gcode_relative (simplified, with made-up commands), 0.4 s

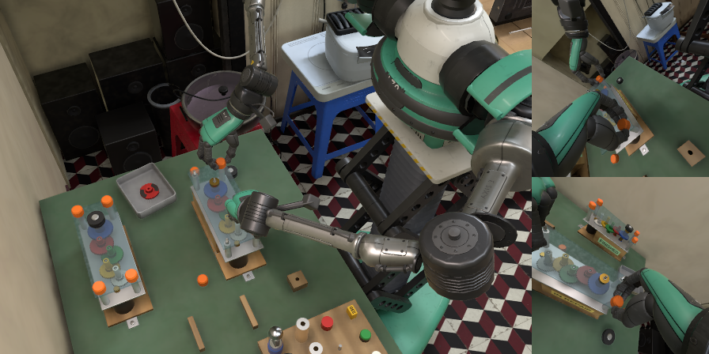R 426 -167 143, 0 2 -100, 100 -5 0, 16, tips 15 31 124, 23 63 126, 6 62 125, -10 43 56, -22 42 51. L 428 38 143, 0 1 -100, 15 99 0, 15, tips 15 -32 124, 23 -62 125, 6 -61 125, -10 -42 56, -22 -42 51. Base. Camera 664 627 1085, -26 -58 -77, -91 41 0

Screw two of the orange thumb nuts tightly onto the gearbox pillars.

T1 G91 G1 X1.3 Y0.4 Z-0.7 A0.0 B0.2 C-44.9 S0.8
T1 M100 (thumb) -0.4 -1.0 0.0
T1 M100 (index) 0.6 1.5 0.2
T1 M100 (middle) 0.1 0.0 -0.4
T2 G91 G1 X0.8 Y-1.9 Z0.0 A-0.3 B0.0 C-44.8 S0.0
T2 M100 (thumb) 0.2 2.5 1.8
T2 M100 (index) 0.3 -2.4 0.9
T2 M100 (middle) 0.4 -1.2 0.2
